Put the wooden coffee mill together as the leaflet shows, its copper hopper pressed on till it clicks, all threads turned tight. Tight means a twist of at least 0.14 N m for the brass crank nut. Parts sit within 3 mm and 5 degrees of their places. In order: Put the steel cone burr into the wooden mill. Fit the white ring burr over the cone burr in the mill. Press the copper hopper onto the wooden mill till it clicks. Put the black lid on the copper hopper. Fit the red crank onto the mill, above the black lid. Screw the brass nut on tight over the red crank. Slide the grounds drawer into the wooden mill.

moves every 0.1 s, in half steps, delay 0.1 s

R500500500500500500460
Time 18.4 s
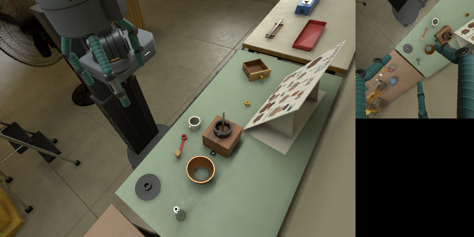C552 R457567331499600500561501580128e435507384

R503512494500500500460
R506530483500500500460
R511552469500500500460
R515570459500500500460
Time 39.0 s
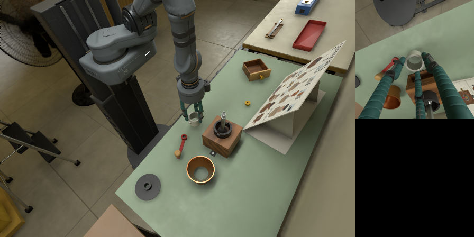C552 R494664380500600500526500597054e486531390

R504464496500498500500
R504466499e503466480
R503466497500498500500
R500466492e494464469
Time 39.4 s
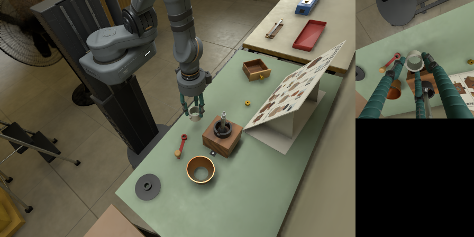C552 R495656380500600500525501597054e485524391

R504452493501496501500
R513422487501494501500
R527402479501494499500
R538400473501494499500
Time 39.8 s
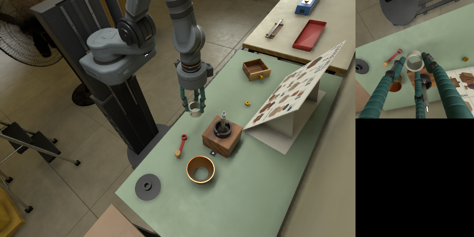C552 R497643377499600500521500598054e476514394

R548406463500492500500
R558416450500492500500
R568432443500492500500
R575454436500494500500
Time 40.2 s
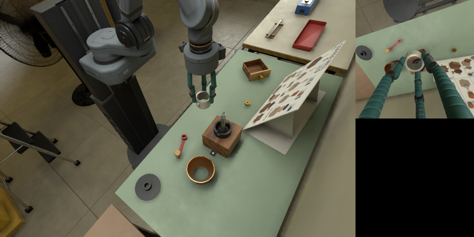C552 R508623368499600500516500599054e472512394

R572484439499496499500
R555524453500496497500
R534556472
R515570487
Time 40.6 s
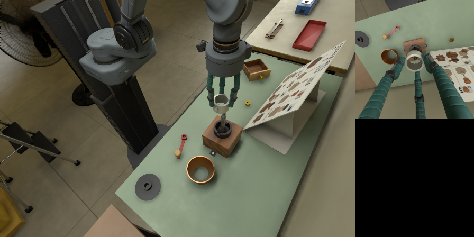C552 R521624357499600501512499599054e482519385

R504576496
R500578500
R499572499
R499560499
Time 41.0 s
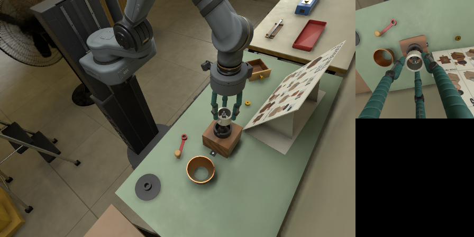C552 R522640356499600501512500599054e488526380

R499542501
hold
R500502500
R500498500499500501500
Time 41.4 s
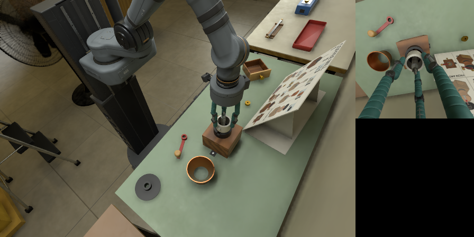C552 R522647356500600500512500599054e491528379

hold
hold
R500500503
R499504504
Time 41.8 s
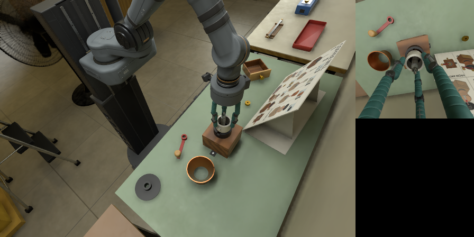C552 R522647356499600500512500599054e491528379

R499506504
R499508504
R499510501
R499512499
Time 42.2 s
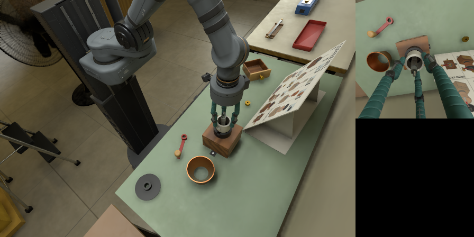C552 R521649357499600500512500599054e492529379

R500500500
hold
hold
R500498500
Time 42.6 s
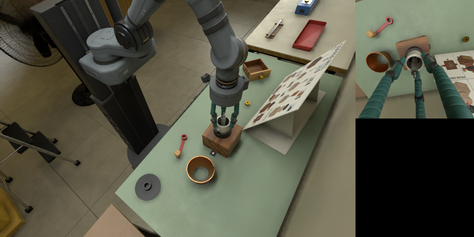C552 R521649357499600500512500599054e492529379

hold
hold
hold
R499502499
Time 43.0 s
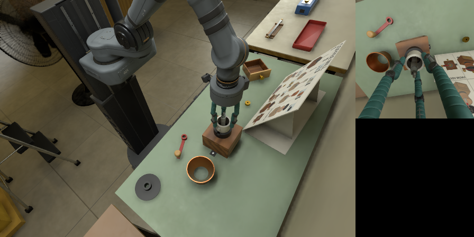C552 R521649357499600500512500599054e492529379

R496502499499500499500
R496502499499498499500
R499502499500494500500
R500502497
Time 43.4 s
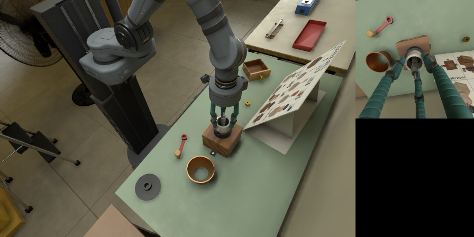C552 R521649357500600500510500599054e491529379

R503500497499500501500
R503500500499506501500
R503498500499510499500
R501498501
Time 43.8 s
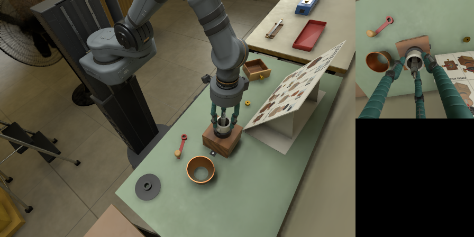C552 R521650357500600499514501599054e492529379

R501498501500502500500
R500500503500498500500
R500500503500492500500
R497500503500490500500
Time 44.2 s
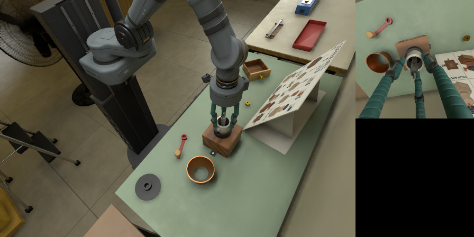C552 R521650357500600499512501599054e492529379

R496498501
R497500500
R499500499500504500500
R501502499500506500500
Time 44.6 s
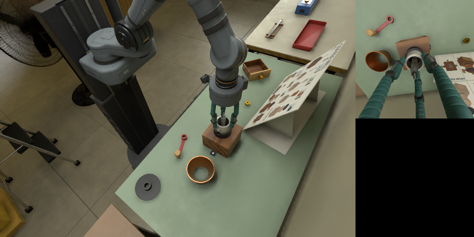C552 R521650357500600499511501599054e492529379

R500506500
R500510500
R500510500
R501510499
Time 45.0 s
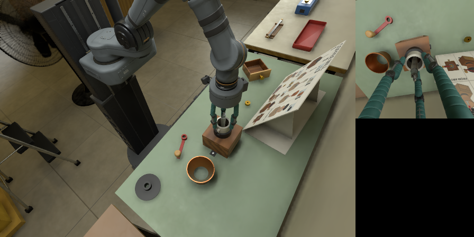C552 R521652357500600499512501599054e493530379

R500510500
R500510500
R500510500
R500510500
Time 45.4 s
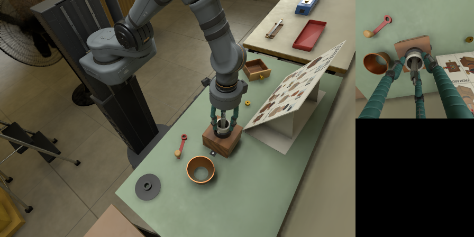C552 R521654357500600499512501599054e494532378

R500510500
R500510500
R499510499
hold
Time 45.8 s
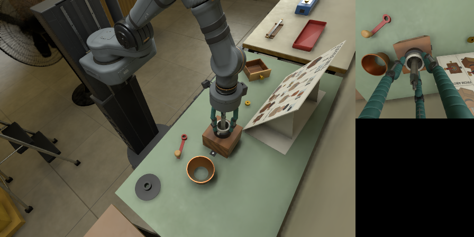C552 R521656357500600499512501599054e495533377

hold
R500502500500500500515
hold
hold
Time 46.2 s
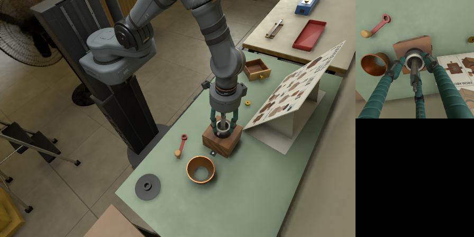C552 R521657357500600499512501599063e495533377

hold
R500498500
R500484500
R500464500
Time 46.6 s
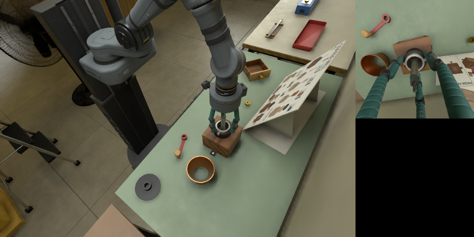C552 R521655357500600499512501599070e494532377

R499438501
R499416501
R499406499
R497406497501500501540
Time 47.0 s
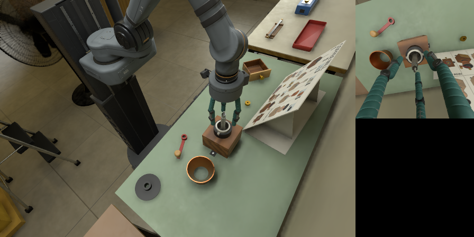C552 R521639357500600499512501599070e487523382

R484448476501500501540
R466508449501500501540
R456552434500500500540
R454566432500500500540
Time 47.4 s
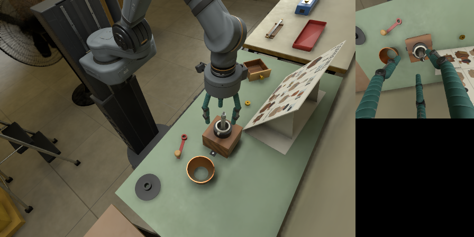C552 R515637348500600499512501599091e482523377

R456566437500500500537
R457566438
R459568439
R459570439
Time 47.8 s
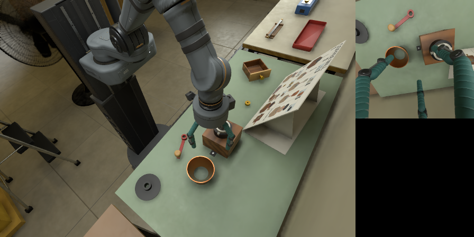C552 R505652334500600500512500599126e482531362

R460568441
R461564445500500497500
R467552454
R477538466
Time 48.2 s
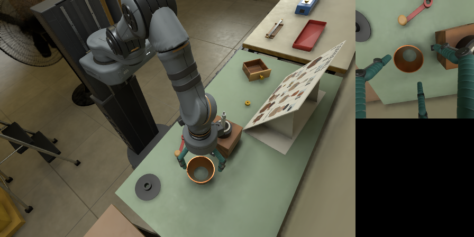C552 R497666323500600501512499599128e479541349

R489520483
R497506494
R500500500
R500500500
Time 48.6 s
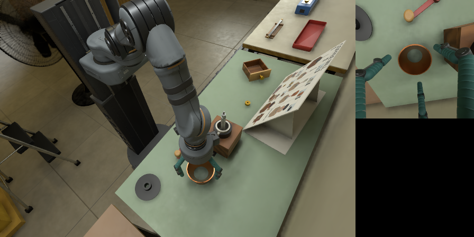C552 R496668321501600500512500599128e478544346

hold
R500512500
R503530500500500503500
R504536499
R503532500
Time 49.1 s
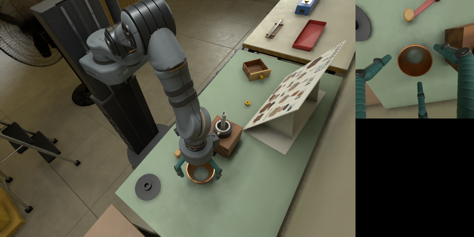C552 R496673321500600500512500599128e480548345

R500520500
hold
hold
R500500500500500500466
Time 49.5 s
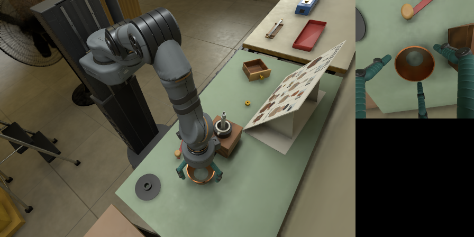C552 R496676321500600500512500599128e481550344

hold
hold
hold
hold
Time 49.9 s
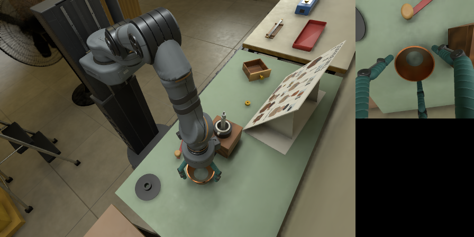C552 R496676321499600500512500599110e481550344

hold
hold
hold
hold
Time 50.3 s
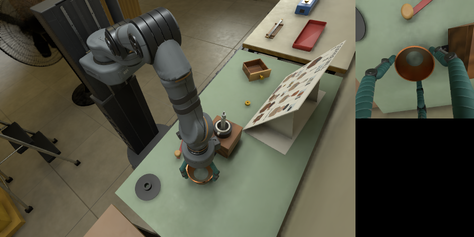C552 R496676321499600500512500599104e481550344

hold
R500484500
R500464500
R501438501
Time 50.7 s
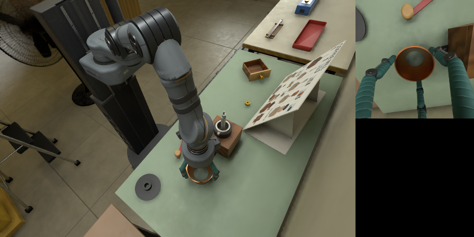C552 R496674320500600500512500599104e480547345

R501418504
R506404508
R509400514
R514398523
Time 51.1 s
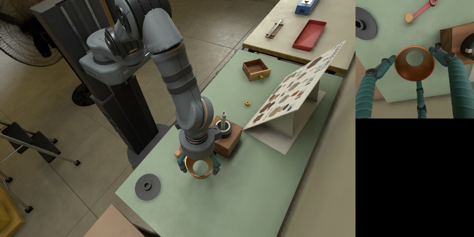C552 R497656321500600500512500599104e476533353

R520400528
R526404537
R531410545
R539416555
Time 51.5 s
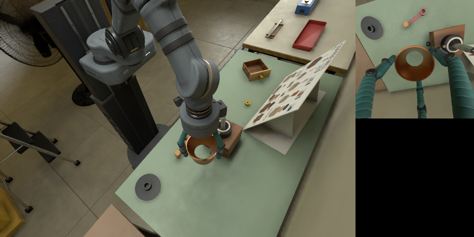C552 R501635328500600500512500599104e473522366

R544426561
R550438569
R553452575
R557470582
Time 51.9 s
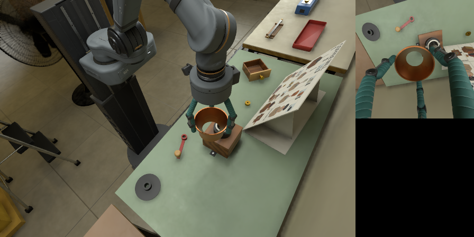C552 R511620342499600500512500599104e474517379

R554492582
R540524559
R521552532
R507568510
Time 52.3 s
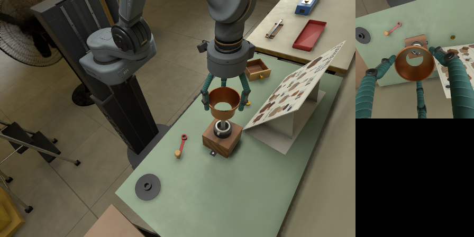C552 R521621356499600499512501599104e480518385

R500572500
R499572499
R500568500
R500558500
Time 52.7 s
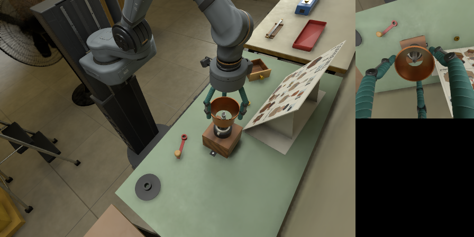C552 R521637357499600500512500599104e487524381

R499546499
R499524499
R499506499
hold
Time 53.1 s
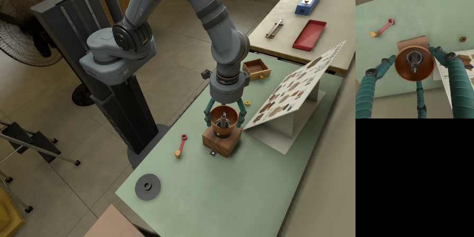C552 R521645357499600500512500599104e489527379

hold
hold
R500502500
R499504501
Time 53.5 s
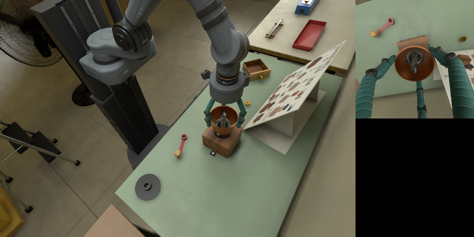C552 R521645357499600500512500599104e489527379

R499506501
R500508500
R500510500
R500510500
